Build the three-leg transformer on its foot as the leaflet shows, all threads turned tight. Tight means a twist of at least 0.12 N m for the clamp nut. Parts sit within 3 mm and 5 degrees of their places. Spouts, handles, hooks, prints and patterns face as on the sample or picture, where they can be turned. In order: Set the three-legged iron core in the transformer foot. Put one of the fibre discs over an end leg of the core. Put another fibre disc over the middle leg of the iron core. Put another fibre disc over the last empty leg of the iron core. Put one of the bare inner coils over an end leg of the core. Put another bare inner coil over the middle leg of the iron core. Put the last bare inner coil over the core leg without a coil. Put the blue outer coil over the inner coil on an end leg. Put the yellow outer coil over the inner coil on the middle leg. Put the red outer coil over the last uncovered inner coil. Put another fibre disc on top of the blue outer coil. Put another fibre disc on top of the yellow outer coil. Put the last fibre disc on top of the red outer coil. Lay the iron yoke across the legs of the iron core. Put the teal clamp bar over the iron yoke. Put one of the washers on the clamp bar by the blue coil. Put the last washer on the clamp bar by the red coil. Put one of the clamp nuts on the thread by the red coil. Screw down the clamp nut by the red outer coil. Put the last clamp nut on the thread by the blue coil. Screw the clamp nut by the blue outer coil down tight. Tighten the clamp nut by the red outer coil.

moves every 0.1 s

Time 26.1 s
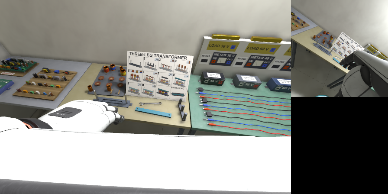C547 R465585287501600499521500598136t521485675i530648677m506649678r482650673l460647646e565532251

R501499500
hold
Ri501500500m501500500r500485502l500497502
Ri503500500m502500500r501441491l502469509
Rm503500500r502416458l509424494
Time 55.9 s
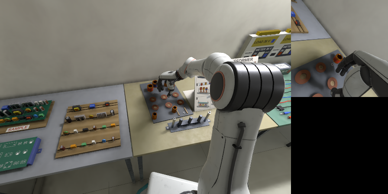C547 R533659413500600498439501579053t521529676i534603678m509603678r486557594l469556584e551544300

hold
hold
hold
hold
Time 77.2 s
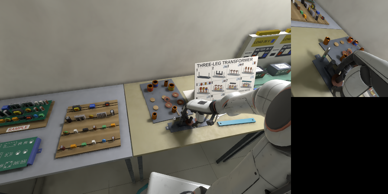C547 R566667360498600496440502580040t521535677i534596678m509596678r486560580l469559573e557533272

hold
Rt501507499i499497500m500498500
Rt500502500i500499500m500499500
Rt500499500i500501500m500501500
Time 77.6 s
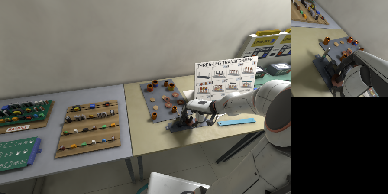C547 R566667360498600496440502580041t521534677i534597678m509596678r486560580l469559573e557533272

Rt500499500
Rt500498500i500502500m500502500
Rt500498500i500503500m500503500
Rt500495500i500505500m500505500r500499502l500499502
Rt500497500r500498506l501497504
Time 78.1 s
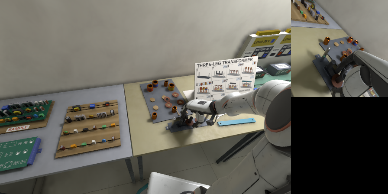C547 R566667360498600496440502580050t521530677i534601678m509601678r486559582l469558574e557533272

Rr500499505l501498508
Rr500499503
Rr500497505l501500505
Rt501501499r500497505
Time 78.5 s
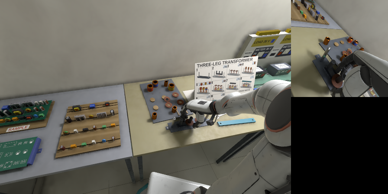C547 R566667360498600496440502580052t521529677i534603678m509602678r486556588l470556582e557533272

Rl500500502
Rr500500503l500500502
Rr500501502
R500498500t500499500i499501500m500501500r500501502l501499501
R500490500r500501502
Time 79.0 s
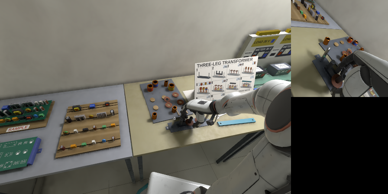C547 R566667360498600496440502580052t521530676i534603678m509603678r486556593l470556585e557533271

R500479500500499500500i500501500m500501500
R500467504501494500500
R499461511501489500500
R495466522500486500500
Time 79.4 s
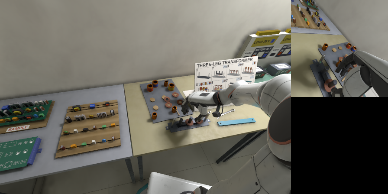C547 R566653363498600497432501573053t521530676i534604678m509603678r486557594l470555585e554531267

R489475534500485500500
R480487541500484500500
R473497541501484501500
R468506538502484501500
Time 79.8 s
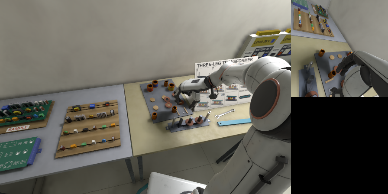C547 R557648380499600497416501555053t521530676i534604678m509603678r486557594l470555585e557535280

R466511536502484501500
R465516531502485501500
R467519526502486501500
R475518518502489501500
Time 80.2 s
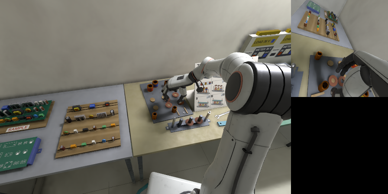C547 R542656393500600498406500535053t521530676i534604678m509603678r486557594l470555585e557542296

R484515510502493501500
R493508503502497501500
R499502500
hold
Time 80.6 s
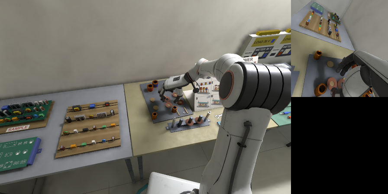C547 R539659395499600499405499531053t521530676i534604678m509603678r486557594l470555585e556545301

hold
R501507499
R501515499
R500520499500499500500
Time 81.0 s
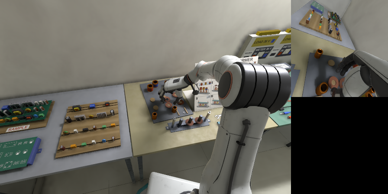C547 R540663395499600499405499531053t521530676i534604678m509603678r486557594l470555585e557546302

R500519499
R500515498
R501509499
hold
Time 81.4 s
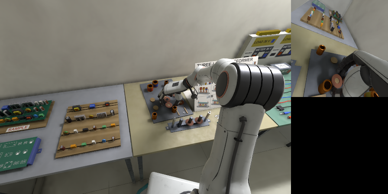C547 R540669395499600499405499530053t521530676i534604678m509603678r486557594l470555585e557548305

hold
R500500499
hold
Rt500502500i500496500m500497500
Rt500504500i500494500m500495500
Rm500495500
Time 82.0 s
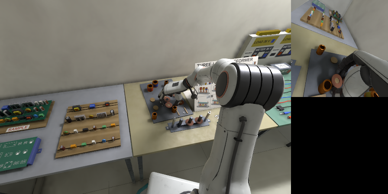C547 R540669395499600499405499530047t522532676i534600678m509600678r486557594l470555585e557549305

Rt500504500i500494500m500495500
Rt500504500i500494500m500495500
Ri500494500m500495500
Rt500501500i499498500m500499500
Rt500505499i499498499m500499499r500501498l500501498
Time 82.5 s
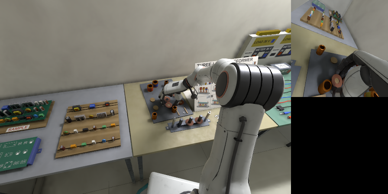C547 R539669395499600499405499530042t521532677i534595679m509596678r486557594l470555585e557549305

Rt500508499i499497499m500498499r500500496l501500496
Rr500500496l501501496
Ri500495499m500496499r500500496l501501496
Rr500500496l501501496
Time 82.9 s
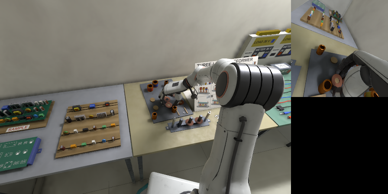C547 R540669395499600499405499530041t521533677i534595678m509596678r486557589l470557580e557549305

hold
R500498498r500501496l500501497
R500490498r500501496l500501497
R501478497500501500500
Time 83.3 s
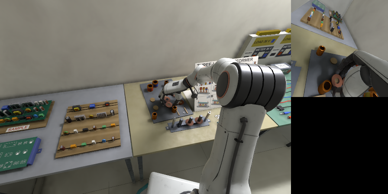C547 R539667394499600499405499530041t521533677i534595678m509595678r487557584l470558576e557548304

R504466491500505500500t501508498m500497499r499501497l500501497
R507460482500509500500
R511465469500513500500
R514473459500515500500t501508499r500502499
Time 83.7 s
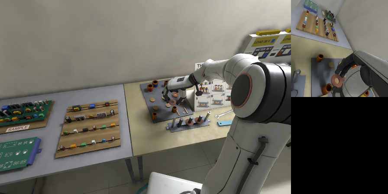C547 R543652385499600500411499545041t521533676i534595678m509595678r486558582l469559573e555539290

R515483453500515500500
R515491450499515500500
R514498450499514500500
R513502453499513500500
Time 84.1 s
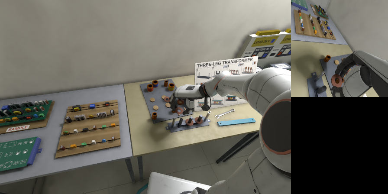C547 R549649364499600501423498563041t521533677i534595678m509595678r486560581l469559573e551531266

R509505465498509500500
R505507479498505500500
R502506491
R501502497499500499500
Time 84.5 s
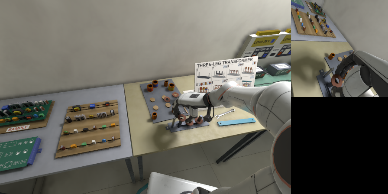C547 R551651356499600500427499569041t521533677i534595678m509595678r486560581l469559573e548530258

R500500500
hold
hold
hold
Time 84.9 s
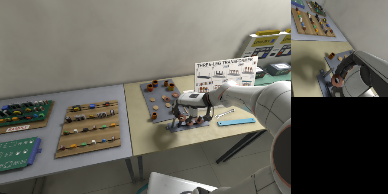C547 R551651357499600500427500569041t521533677i534595678m509595678r486560581l469559573e548530258

R501505499
R501510499
R501511500
R500511500
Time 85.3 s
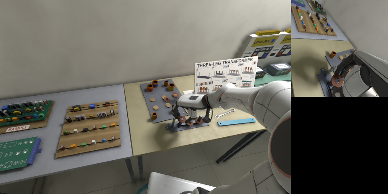C547 R552655357499600500427500569041t521533677i534595678m509595678r486560581l469559573e549530260

R500514499
R500517499
R500519499
R500520499
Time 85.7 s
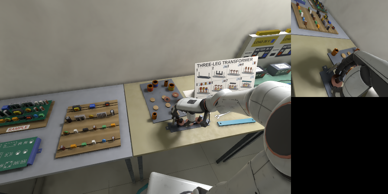C547 R552663357499600499427500569041t521533677i534595678m509595678r486560581l469559573e551531265

R500516499
R500510499
R500505499
hold
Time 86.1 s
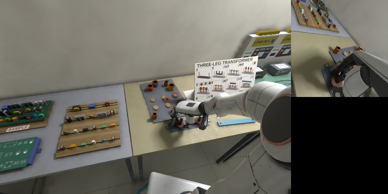C547 R552667356499600500427500569041t521533677i534595678m509595678r486560581l469559573e553531268

hold
hold
Rt501506499i499497499m500498499
Rt500502500i500499500m500499500
Rt500499500i500501500m500501500
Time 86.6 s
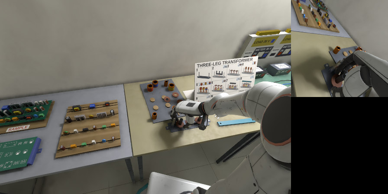C547 R551667356499600500427500569042t521532677i534595678m509596678r486560581l469559573e553531268

Rt500499500i500501500m500501500
Rt500498500i500502500m500502500
Rt500498500i500503500m500503500
Rt500496500i500506500m500506500r500499502l500499502
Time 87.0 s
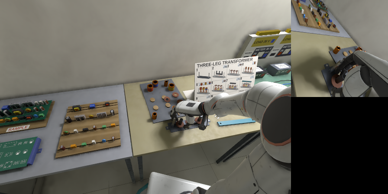C547 R551667356499600500427500569047t521530677i534598678m509599678r486560581l469559573e553531268

Rt500498500l500498505
Rt501500500r500498509
Rt500502500l501497505
Rr500499505l501498504
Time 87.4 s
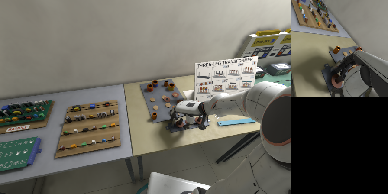C547 R551667356499600500427500569052t521530677i534603678m509603678r486557589l469555579e553531268

Rr500500503l501498504
Rr500500503l501500503
hold
Rr500500502l500501502
R501498500
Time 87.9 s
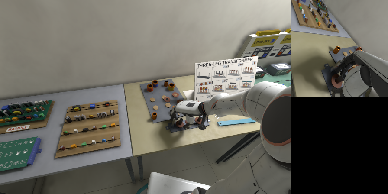C547 R551667356499600500427500569051t521530677i534603678m509603678r486557593l470555583e553531268

R501489500
R501478501500501500500
R504469508500502500500
R506465519500502500500t500504500i499496500m500497500
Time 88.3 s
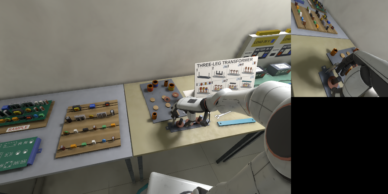C547 R552659358499600500428499570051t521530677i534603678m509603678r486557593l470555584e551531264

R505470533499503500500t500506500i499494500m500495500
R501480543499503500500i500494500m500495500
R492492546500503500500t500501500i500498500m500499500
R484500542501503500500t500504499i500497499m500498499r500500499l500501499
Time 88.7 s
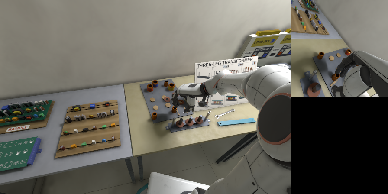C547 R552650375499600498431501573040t521536677i534596678m509598678r486557593l470555584e552532271

R484507528t500502500i500499500m500498500r499500500l500500501
R489510513t500503500i500498500m500498500l501500500
R495507504502501501500t500505499i500497499m500497499r500500496l501501497
Rt500499500i500500499m500499500r500500501l501500500
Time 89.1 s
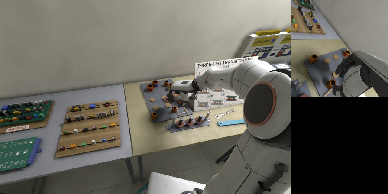C547 R547653383500600499432501574035t521539676i534594678m509596678r486557593l470556583e553534278

Rt500498500i500501500l500500501
hold
R500501499l500500501
R500508499
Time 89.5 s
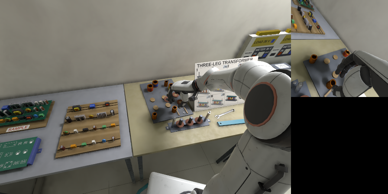C547 R547653383499600500433500574037t521538676i534595678m509595678r486557594l470556584e553534278

R500516499
R500520499
R500520498
R501516498
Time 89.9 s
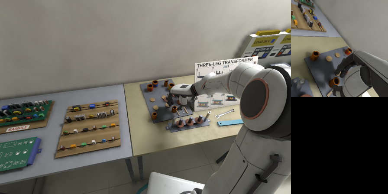C547 R547661383499600499433500574037t521537676i534595678m509595678r486557594l470555585e554535282

R501511499
hold
R500501499
hold
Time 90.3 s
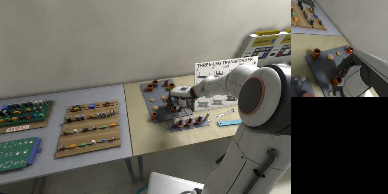C547 R547665383499600500433500574037t521537676i534595678m509595678r486557594l470555585e554536284

hold
Rt500502500i500498500m500497500
Rt500504500i500495500m500495500
Rt500504500
Rt500504500i500495500m500495500
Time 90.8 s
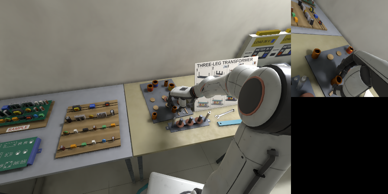C547 R547665383499600500433500574028t522541676i534591678m509591678r486557594l470555585e554536284

Rt500504500i500495500m500495500
Ri500495500m500495500
Rt500499500i500495500m500499500
Rt500503499i500499499m500499499r500500499
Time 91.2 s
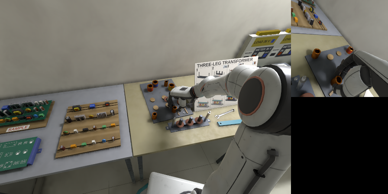C547 R547665383499600500433500574024t521541677i534586678m509587678r486557594l470555585e554536284

Rt501510497i499498498m500497498r500500496l501500497
Rt501515496i499496498m500495497l501501496
Rt501510497i499496499m500496498r500500496
Rt500509498r500500496l501501496
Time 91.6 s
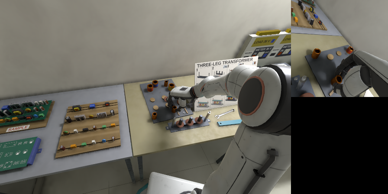C547 R547665383499600500433500574021t522545676i534587678m509587677r486557590l470556581e554536284

Ri499495499m500495499r500500496
Rr500501496l501501497
Rr500501496l500501497
R500497499t500510498r500501496l500501497
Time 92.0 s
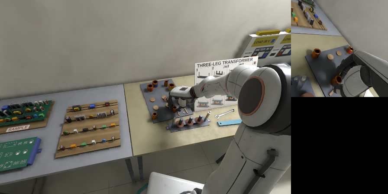C547 R547665383499600500433500574022t522544676i534587678m509587678r486558585l470558576e554536284

R501490498m499495498r500501496l500501497
R504481495t500511497i499495498r500501496l500501497
R512473488500501500500t500512496i499494498m500494497
R521469481500502500500r499502498l500501498
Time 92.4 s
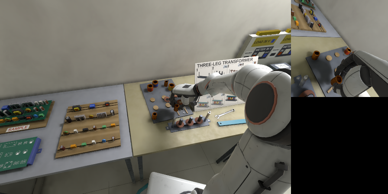C547 R550656380499600500433499575021t522545676i534587678m509587678r486559581l469559573e554534278

R530471476500503500500t501513496m500493497
R535477474499503500500t501513497r499502499
R539481474499503500500
R541485475499503500500
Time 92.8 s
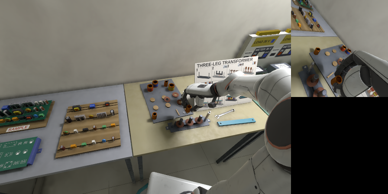C547 R566646369499600501437498578021t522545676i534587678m509587677r485560580l469560572e553531267

R541488478498503500500
R539491482498503499500
R530496488
R519501492499501499500
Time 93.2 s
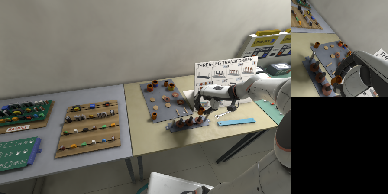C547 R580644363499600501440499580021t522545676i534587678m509587677r485561580l469560572e554531264

R510502496
hold
hold
hold
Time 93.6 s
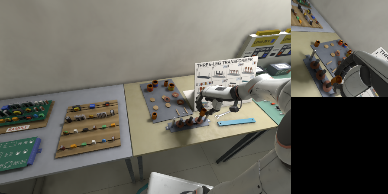C547 R581644363499600500440500580021t522545676i534587678m509587677r485561580l469560572e555531264

R500505499
R500510499
R500511499499500500500
R500510499
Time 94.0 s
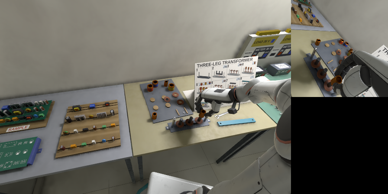C547 R581648362499600499440500580021t522545676i534587678m509587677r485561580l469560572e556531266

R500512499
R500515499
R499518499
R500519499
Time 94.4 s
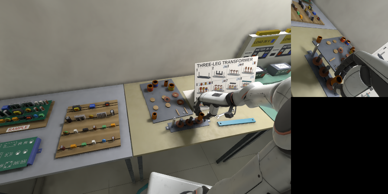C547 R581656362499600499440501580021t522545676i534587678m509587677r485561580l469560572e558532269

R500515500501500500500t500512497
R500509499
R500504499
hold
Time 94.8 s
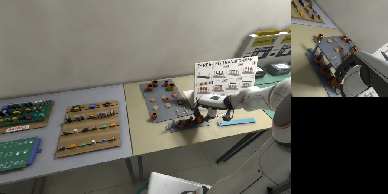C547 R581659362499600500440500580021t522545676i534587678m509587677r485561580l469560572e560533271

hold
hold
Rt500506498i499497499m500497499
Rt500500499i500499500m500499500
Rt500499500i500501500m500501500
